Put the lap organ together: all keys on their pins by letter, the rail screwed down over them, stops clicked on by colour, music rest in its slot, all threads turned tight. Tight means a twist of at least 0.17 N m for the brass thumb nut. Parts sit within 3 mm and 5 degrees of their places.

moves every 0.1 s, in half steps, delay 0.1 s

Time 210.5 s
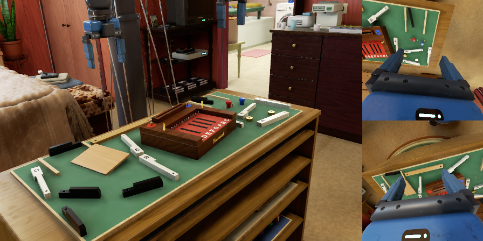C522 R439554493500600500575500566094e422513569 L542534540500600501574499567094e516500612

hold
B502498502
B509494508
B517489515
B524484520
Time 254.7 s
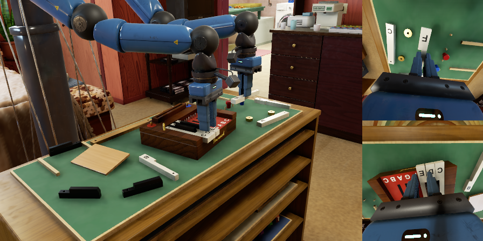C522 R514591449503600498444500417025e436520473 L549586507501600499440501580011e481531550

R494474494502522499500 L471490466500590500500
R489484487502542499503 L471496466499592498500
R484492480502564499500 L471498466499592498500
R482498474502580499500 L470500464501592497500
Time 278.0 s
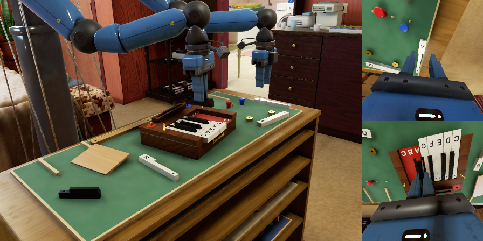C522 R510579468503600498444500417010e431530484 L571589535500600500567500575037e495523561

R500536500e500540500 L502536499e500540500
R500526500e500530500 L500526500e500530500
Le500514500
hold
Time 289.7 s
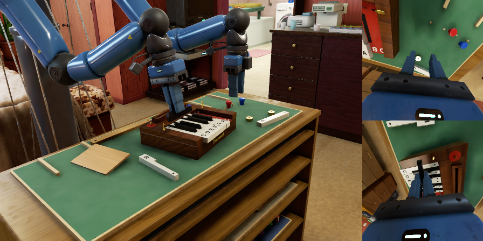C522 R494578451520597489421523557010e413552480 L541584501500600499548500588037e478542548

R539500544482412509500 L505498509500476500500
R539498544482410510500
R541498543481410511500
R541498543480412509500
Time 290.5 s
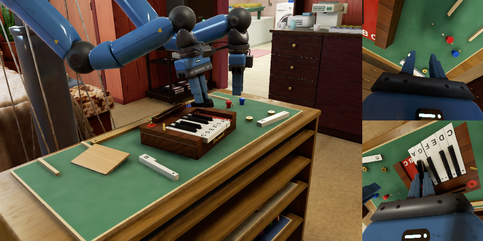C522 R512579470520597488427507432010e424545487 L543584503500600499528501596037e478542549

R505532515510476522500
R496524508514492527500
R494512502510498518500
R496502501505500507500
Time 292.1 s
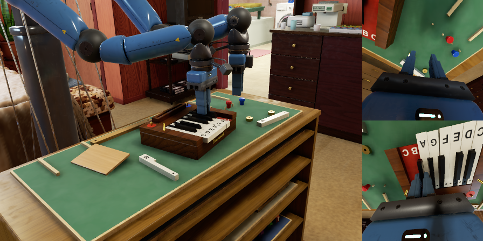C522 R512590473501600499444500417010e433537486 L543584503500600499529501596037e478542549

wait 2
R500500500
hold
R500500500500500500510
R500500500500500500506
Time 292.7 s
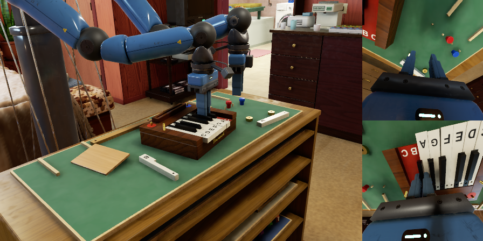C522 R512591473500600500444500417010e433536485 L543584503500600499529501596037e478542549

hold
hold
hold
hold
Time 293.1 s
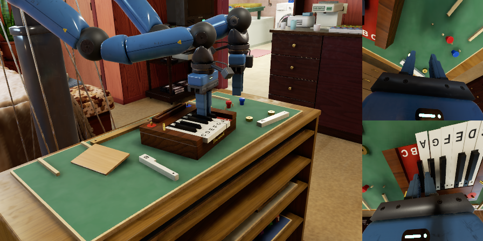C522 R512591473500600500444500417016e433536485 L543584503500600499529501596037e478542549

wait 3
R500498500
R500494500
R500480500
R496468501499502498500
R484466508500514494500
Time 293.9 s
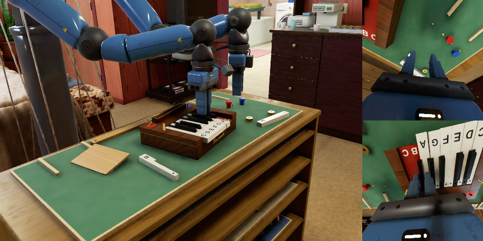C522 R512588473500600500444500417016e434536485 L543584503500600499529501596037e478542549

R465472516500528489522
R436484529502552489500
R412496540504572488500
R397502545508582487500
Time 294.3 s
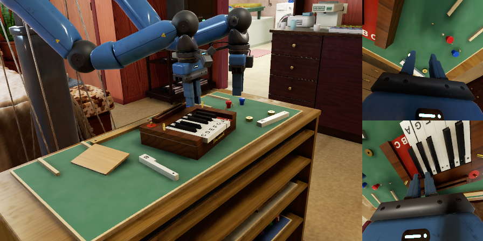C522 R502583478508600500422506437016e424545487 L543584503500600499529501596037e478542549

R391502547512588487500
R394502548513586489500
R401506543513580489500
R423522534513564493500
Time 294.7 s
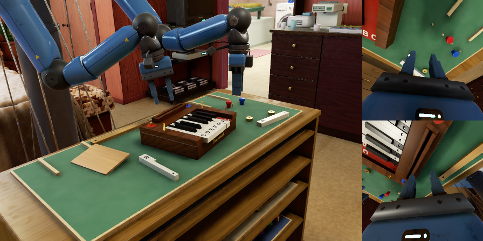C522 R480584488518598499402518496038e400560492 L543584503500600499529501596037e478542549

R447538523510544499500
R472536512505522502500
R491524505
R498512501501502502500
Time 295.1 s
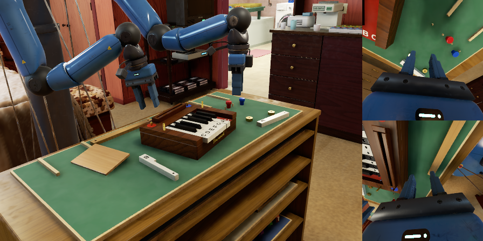C522 R470590492520598499405519524038e385564495 L542584503500600499529501596037e478542549

hold
hold
hold
B500502497
B500506487
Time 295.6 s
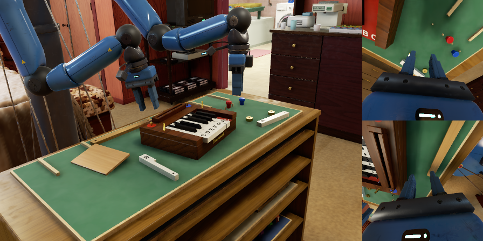C522 R470591492519598499405519525038e385564495 L543584503500600499529501596037e478542549

L501500502 B499511472
B498516457
B498521446
B499525437
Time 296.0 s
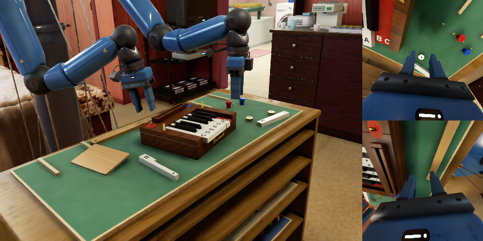C522 R466591488519598498408519534038e383564498 L540584492500600499538501592037e480543545

R501500502 B499527431
B499528428
B499528429
B499526433
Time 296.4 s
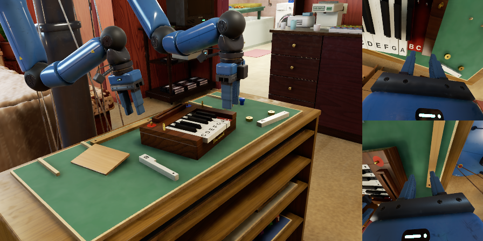C522 R458591481518598494417519553038e378564508 L531584470500600499557501582037e483543534

B499523440
B499519450
B499514462
B499509476
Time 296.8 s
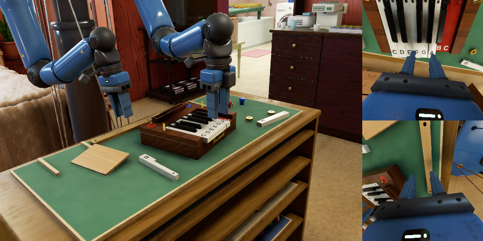C522 R450591477517598491427519566038e376564518 L520584454500600499570501571037e484542524

B500504490
hold
hold
hold
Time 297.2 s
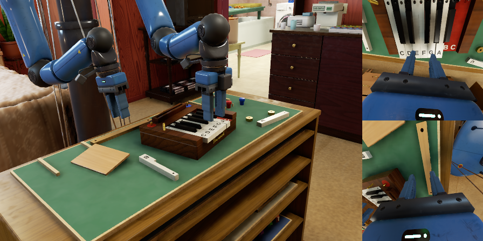C522 R449591476516598490429519568038e376564520 L518584451500600499572501569037e484543522

hold
hold
R500498500 L492500496
R501496502499500498500 L480500490
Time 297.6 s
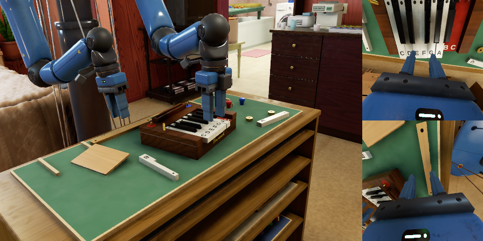C522 R449591476516598490429519568038e376564520 L518584451500600499572501569037e484543522

R502496506495500491500 L451500475
R501498510493500486500 L422500460
R501498515491500480500 L397502449
R503498516488500479500 L384502441
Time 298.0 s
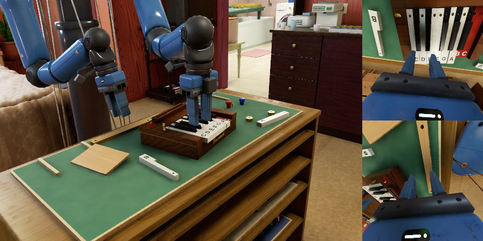C522 R449590478524596486431527567038e373565523 L505585444500600500572500569037e480542519

R504500511492500484500 L379504441500502500500
R501502504 L387510444
L410528455
L437542467
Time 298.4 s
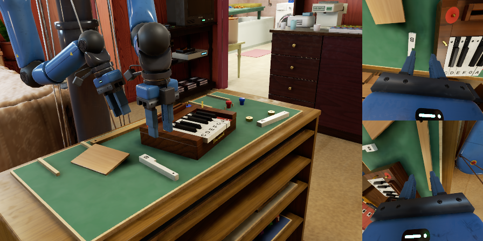C522 R450591480533593482434536566038e366566527 L480587432500600500573500569037e469537511

L466544482
L489536493
L498520501
L501506502
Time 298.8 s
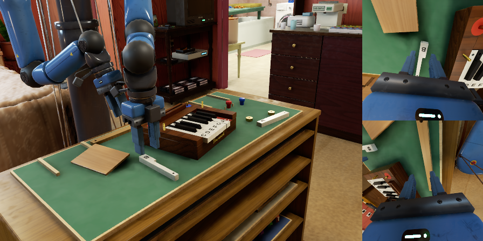C522 R450591480533593482434536566038e366566527 L474596428500600500573500569037e465534508

hold
hold
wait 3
L499498498
hold
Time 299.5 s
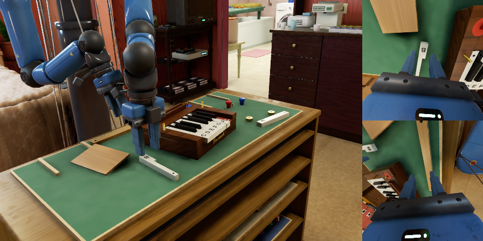C522 R450591480533593482434536566038e366566527 L474596428500600499573500569037e465534508

hold
hold
L500504500
L500510500500498500500
L503520501
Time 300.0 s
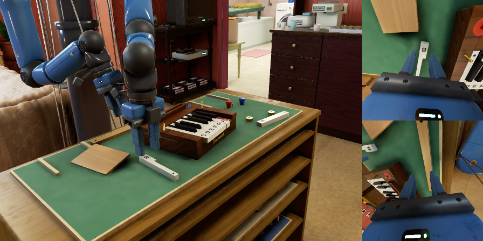C522 R450591480533593482434536566038e366566527 L474596428500600499573500569037e465534508

L503528501502498499500
L500524500
L500516500
hold
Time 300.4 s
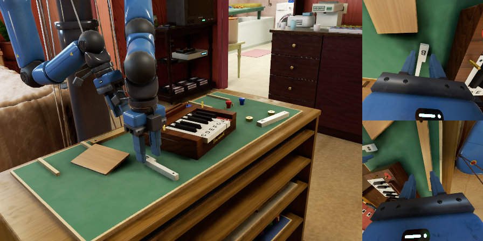C522 R450591480533593482434536566038e366566527 L474601428500600500572499570037e465533507

L501502502
L500500500498500501463
hold
hold
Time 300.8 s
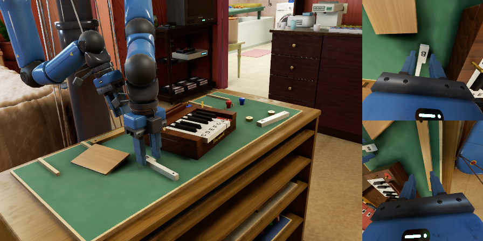C522 R450591480533593482434536566038e366566527 L474602428500600500572500570037e465533507

hold
hold
hold
hold
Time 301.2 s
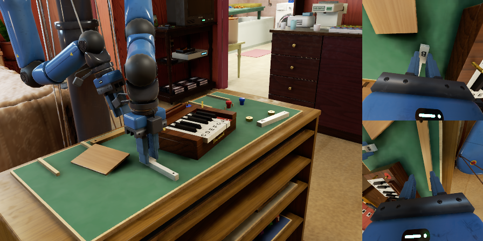C522 R450591480533593482434536566038e366566527 L474602428500600500572500570020e465533507

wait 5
R501496502 L498494501
R501482502e500484500 L498482501e499482498
R500466500e498466501 L500468500e501462497
R500454500e500456500 L500452500500500500500e501454497
R498448501e502458499 L501446502e501458502
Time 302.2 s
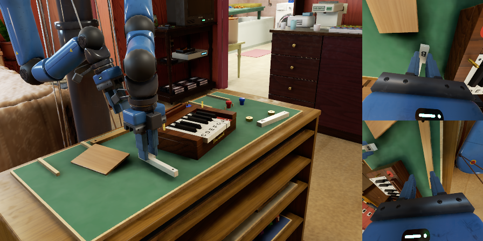C522 R450587480533593482434536566038e366562527 L474598428500600500572500570020e465529507

R500448500e504458499 L501450502e501460502
R500456500e502458499 L500458500e500458500
R500462500e498460501 L500462500e500458500
R500470500e496460501 L500468500e499458498
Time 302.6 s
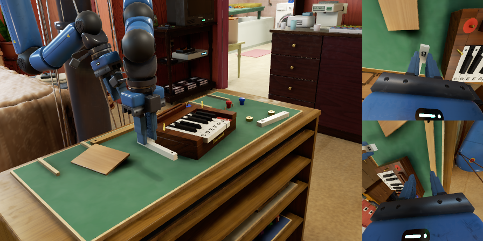C522 R450576480533593482434536566038e367553526 L474588428500600500572500570020e465520507

R500484500e495472504 L500482500e499470498
hold
hold
L500500500
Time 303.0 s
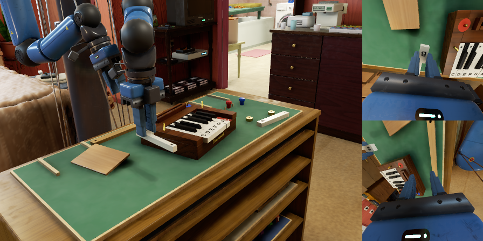C522 R450572480533593482434536566038e366547527 L474584428500600500572500570020e465514507

hold
hold
R499506503501500504500 L498490501
R498516501503500508500 L501482502
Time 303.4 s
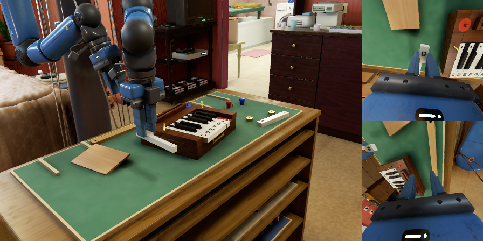C522 R450572480533593482434536566038e366547527 L474584428500600500572500570020e465514507

R499544498510500518500 L506478504500508500500
R499572498517500530500 L513480508500520500500
R497584499519500536500 L526488519500542500500
R497580499519500536500 L540496530499564498500
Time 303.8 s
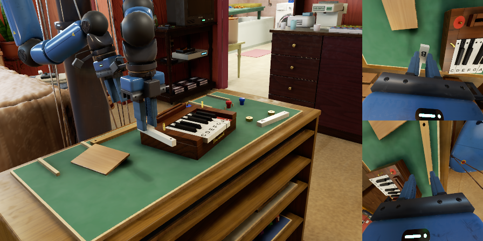C522 R450582480520597489430522568038e371547524 L475580429500600500576500564020e466516509

R497562499513502525500 L552498539499580498500
R498542501507502513500 L555498542501588497500
R496524501504500505500 L555498542501592497500
R498508501 L555500542501592497500
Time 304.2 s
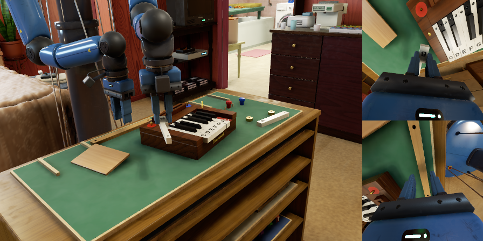C522 R449596479500600499429501570038e380545519 L486579437500600499599500513020e470523516

L555500542501592496500
L557500541501592496500
L558500543501592497500
L557498541501592497500
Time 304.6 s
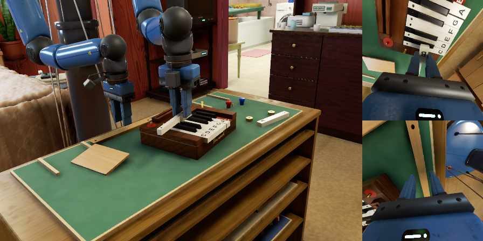C522 R449597479500600500428500570038e380545519 L498579446502600499584498446020e474528523

L555498542501594497500
L555500542501594496500
L555500542501592496500
L555500542502592495500
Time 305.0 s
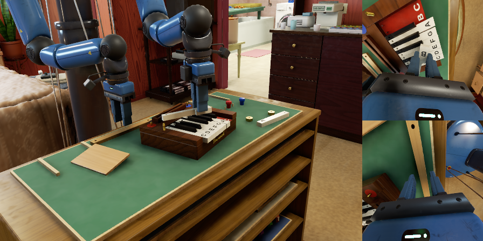C522 R449597479500600500428500570038e380545519 L510579455502600498530498405020e478531529

L554498540503590497500
L551498537503584497500
L542500530501568497500
L529500522501546497500
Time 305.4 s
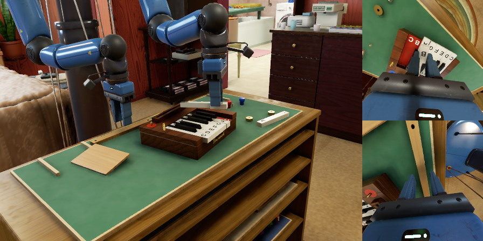C522 R449597479500600500428500570038e380545519 L522579464503600498464499407020e482533534

L515502512501526497500
L504508505
L500520500500502500500
L499534498
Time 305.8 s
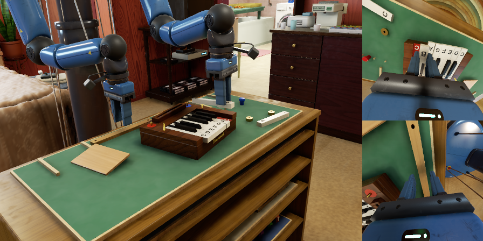C522 R449597479500600500428500570038e380545519 L526580467504600498444500417020e483534536

L500530500
L500516500
L500506500
hold
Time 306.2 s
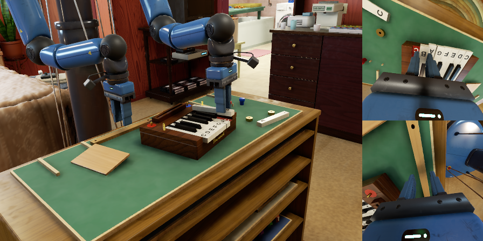C522 R449597479500600500428500570038e380545519 L526586467504600498444500417020e483534536

hold
hold
hold
R500504500 L498502501
R500510500 L498506501
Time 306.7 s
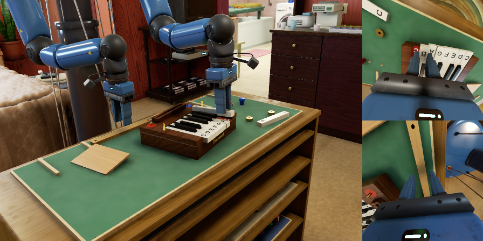C522 R449597479500600500428500570038e380545519 L526586467504600498444500417020e483534536

R500520500 L498508501
R500526500 L497508499
R500526500 L497508499
R500518500500500500462 L497506499
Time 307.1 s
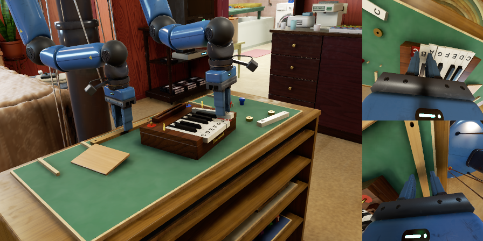C522 R449602479500600500428500570038e380545519 L526588467504600498444500417020e482534536

R500508500 L497506499
L497506499
L497508499
L497510499
